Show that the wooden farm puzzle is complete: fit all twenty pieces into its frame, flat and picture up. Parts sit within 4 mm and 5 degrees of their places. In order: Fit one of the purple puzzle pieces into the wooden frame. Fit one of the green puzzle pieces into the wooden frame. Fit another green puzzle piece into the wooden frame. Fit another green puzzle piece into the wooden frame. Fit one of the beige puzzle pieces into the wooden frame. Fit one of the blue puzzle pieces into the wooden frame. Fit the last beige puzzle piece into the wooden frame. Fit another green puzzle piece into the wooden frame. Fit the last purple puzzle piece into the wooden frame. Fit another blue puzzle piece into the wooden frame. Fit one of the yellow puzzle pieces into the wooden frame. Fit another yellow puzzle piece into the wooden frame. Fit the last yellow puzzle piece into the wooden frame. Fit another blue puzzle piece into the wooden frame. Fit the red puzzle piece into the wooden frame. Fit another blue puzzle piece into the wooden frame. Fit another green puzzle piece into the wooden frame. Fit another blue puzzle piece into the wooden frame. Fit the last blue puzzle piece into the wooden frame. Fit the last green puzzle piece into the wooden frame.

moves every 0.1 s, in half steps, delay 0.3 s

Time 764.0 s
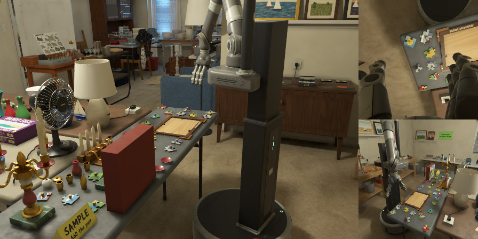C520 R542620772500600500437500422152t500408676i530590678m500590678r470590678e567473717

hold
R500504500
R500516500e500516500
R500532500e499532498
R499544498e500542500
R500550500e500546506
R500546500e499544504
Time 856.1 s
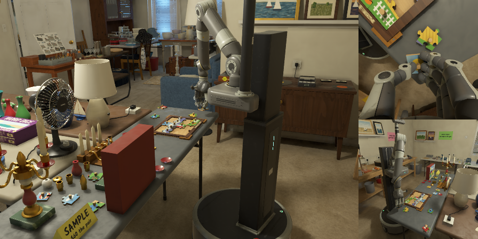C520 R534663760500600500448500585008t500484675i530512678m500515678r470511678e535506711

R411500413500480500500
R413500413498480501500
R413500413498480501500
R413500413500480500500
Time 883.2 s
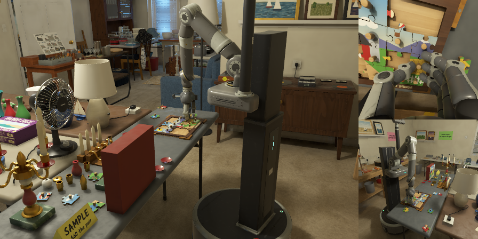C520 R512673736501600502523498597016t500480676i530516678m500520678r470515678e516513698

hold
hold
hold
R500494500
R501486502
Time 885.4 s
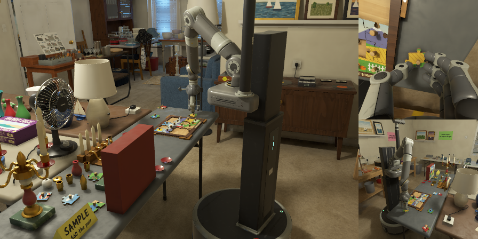C520 R522669765500600500516500599024t500475676i530522678m500523678r470522678e522517712

R500518500t500504499i500499500m500497499r500499500
R500522500t500501500i500501501m500499500r500501501
R500520500t500503499i500499500m500499500r500499500
R500514500t500502500i500498500m500498500r500498500
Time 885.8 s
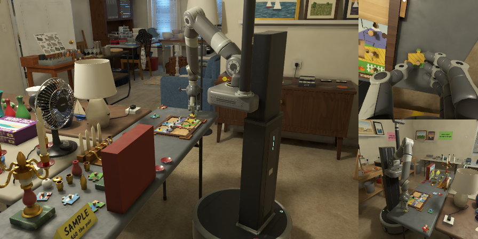C520 R522671765500600500516500599021t500477676i530522678m500522678r470522678e522518713

R500508500t500504500i500495500m500495500r500495500
R500504500
Rt500504500i500495500m500495500r500495500
Rt500504500i500495500m500495500r500495500
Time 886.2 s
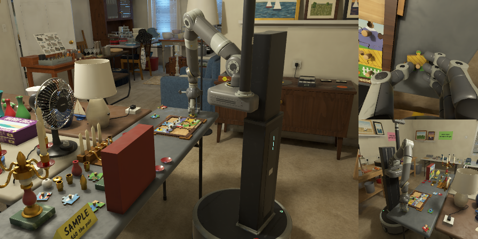C520 R522674765500600500516500599017t500479675i530521678m500519678r470520678e522520715

Rt500499500i500499500m500499500r500499500
Rt500502499i500499499m500499499r500499499
Rt500503499m500499499
Ri500499499m500498499r500499499
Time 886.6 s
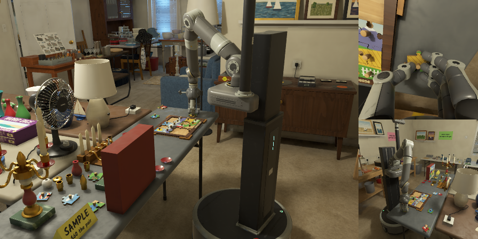C520 R522675765500600500516500599009t500482676i530515678m500515678r470515678e522520715

R500492500i500499500r500499500
R500482500
R499470498500498500500
R499460498500494500500
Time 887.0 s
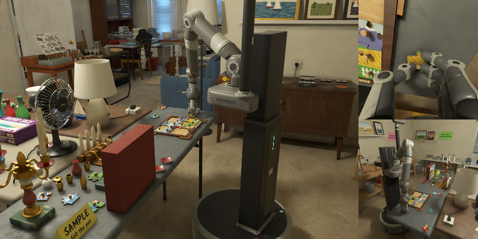C520 R522674765500600500516500599008t500484675i530515677m500515678r470515677e522520714

R498458492500484500500
R494464485500470500500
R492478475500454500500
R490490468499440498500m500497499
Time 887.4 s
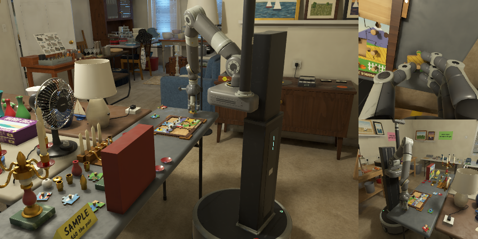C520 R522666764500600500510500599008t500484675i530514677m500515678r470514677e524514710

R487496466499432498500
R487498464500428500500
R488500462498428501500
R486500462498430501500
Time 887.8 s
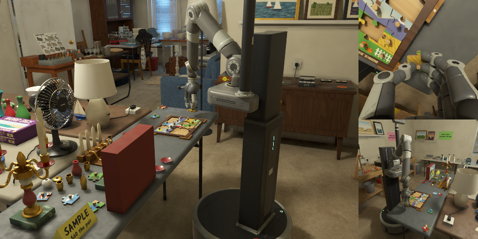C520 R520663758500600500467500594008t500484675i530514677m500515678r470514677e528509708

R484500463500430500500
R486500462500428500500
R488500462498428501500
R489500464500430500500
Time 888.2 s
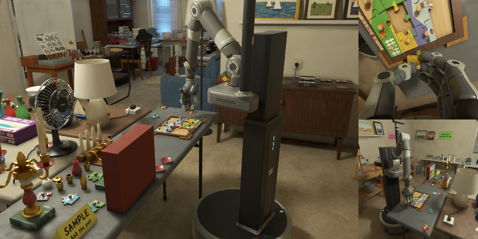C520 R517663749500600500422500562008t500484675i530514677m500515678r470514677e533505707

R486500462500428500500e504492491
R486498462500428500500
R486500462500430500500
R487500464500430500500
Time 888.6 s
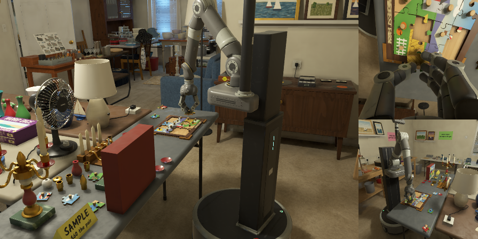C520 R514663741500600500401500510008t500484675i530514677m500515678r470514677e535503707

R486500462498428501500
R486500462500428500500
R489502464500432500500
R487504466500436500500
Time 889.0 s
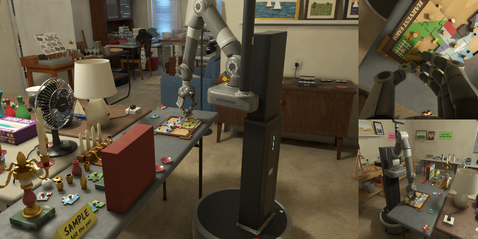C520 R510663732500600500410500456008t500484675i530514677m500515678r470514677e537502706

R489510474500448500500
R493518479500462500500
R496526486500478500500
R498526494500492500500
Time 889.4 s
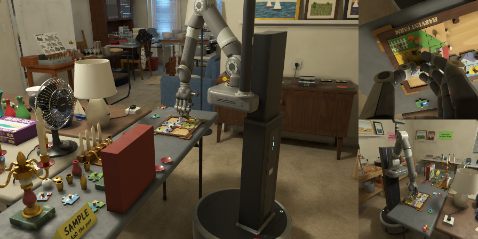C520 R508664725500600500442500419008t500484675i530514677m500515678r470514677e536502705

R500520500500498500500
R502514499
hold
hold
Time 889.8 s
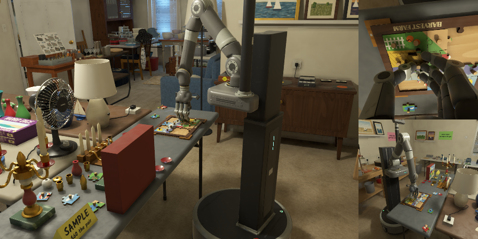C520 R507669723500600500451500413008t500484675i530514677m500515678r470514677e532506707

hold
hold
R501500502496498501500
R502502501495496503500
hold
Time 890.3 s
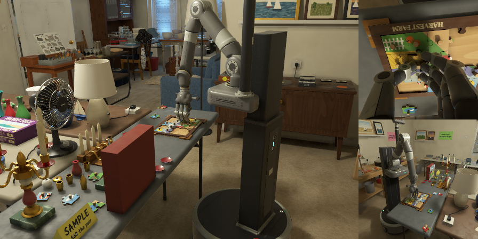C520 R507670723500600500451500413008t500484675i530514677m500515678r470514677e531506708

R502504499
R499506498
R500508500
R502508501
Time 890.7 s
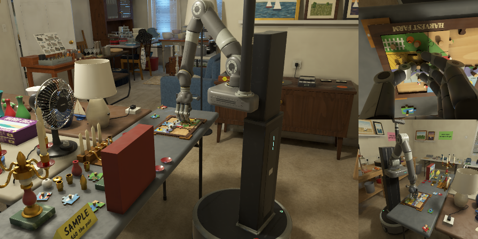C520 R508671723498600498452497412008t500484675i530514677m500515678r470514677e534507711

R500510500
R500508500
R500506500
hold
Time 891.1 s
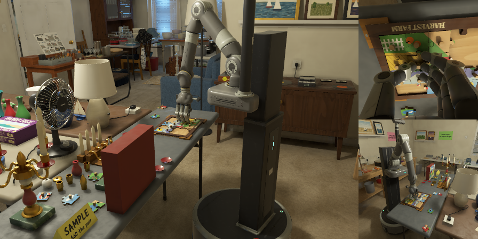C520 R508672723499600498452497412008t500484675i530514677m500515678r470514677e533509712

hold
hold
Rt500501500m500499500
Rt500501500m500499500
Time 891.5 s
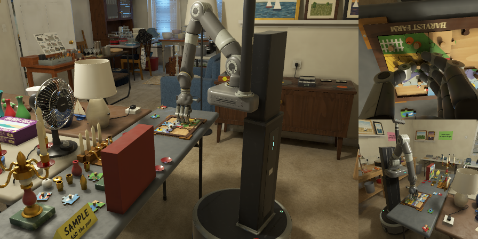C520 R508673723498600498452497412009t500483675i530515677m500516678r470515677e532509712

Rt500498500i500502500m500502500r500502500
Rt500497500i500503500m500503500r500503500
Rt500495500i500505500m500504500r500505500
Rt500494500i500505500m500505500r500506500
Ri500505500m500504500
Rt500496500i500504501m500503500r500503501
Rr500502501
hold
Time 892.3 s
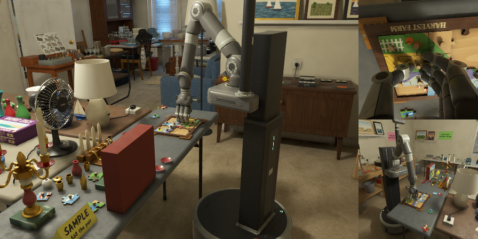C520 R508674723499600498452497412020t500478675i530520677m500521678r470520677e532509712

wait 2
R500496500
R500490500
R495480497500504500500
R488472493499508498500
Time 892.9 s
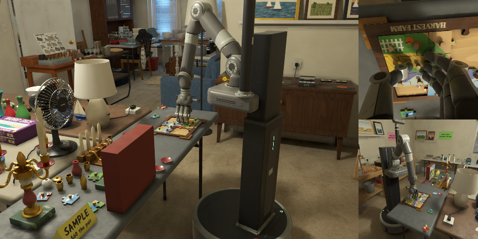C520 R508673723499600498452497412023t500476675i530522678m500522678r470522678e532509712

R472470480499518498500
R450474466500532500500
R427482451500544500500
R412492438500554500500
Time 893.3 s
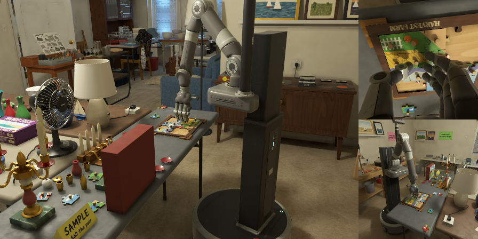C520 R505668721499600498446498416023t500475675i530522678m500522678r470522678e533505707

R402498432501562498500e430510415
R398500432501564498500e431516408
R395500428500564500500e438522411
R394500426500566500500e443526409
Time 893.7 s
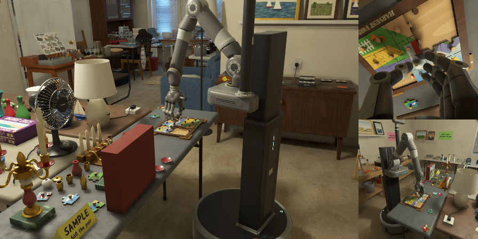C520 R486665709499600499417498445023t500475675i530522678m500522678r470522678e521505692

R392500425500568500500
R390500425502568499500
R395500428500566500500
R404504434500560500500
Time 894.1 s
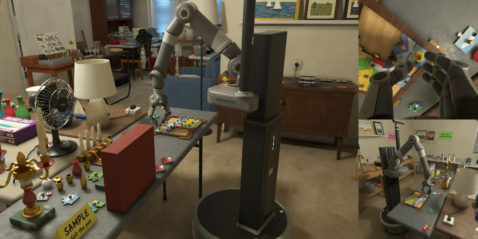C520 R462665692499600499400499494023t500475675i530522678m500522678r470522678e508511672

R420508446500550500500
R442512461501536502500
R465514478501522502500
R485512491501510502500
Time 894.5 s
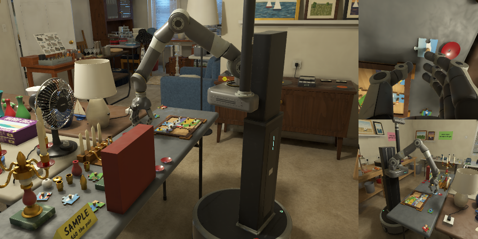C520 R440666677501600500408501539023t500475675i530522678m500522678r470522678e499522655

R498508499
hold
hold
R501500502
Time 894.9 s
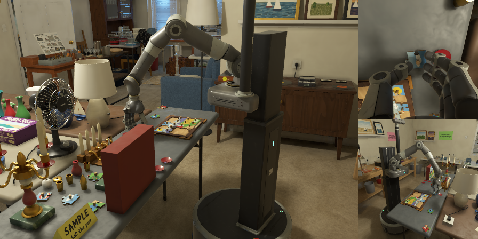C520 R436669674500600500413500549023t500475675i530522678m500522678r470522678e497526651

hold
hold
R500510500t500501501i500498500m500498500r500498500
R501518502t500501500i500499500m500499500r500499500
R501522502t500503499i500498499m500498499r500498499
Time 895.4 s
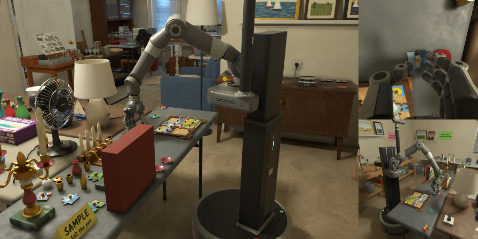C520 R436669674500600500413500548023t500475675i530522678m500522678r470522678e497526652

R500520500t500505500i500495500m500495500r500495500
R500514500
R500508500
Rt500504500i500495500m500495500r500495500
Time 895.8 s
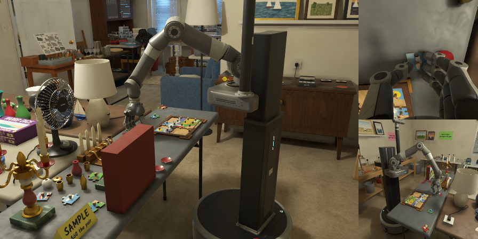C520 R436673675500600500413500549019t500478675i530520678m500520678r470520678e495529652

Rt500505500
R500500500t500503499i500498499m500499499r500498499
Rt500503499i500499499m500499499r500499499
Rt500504498i500498499m500497499r500498499
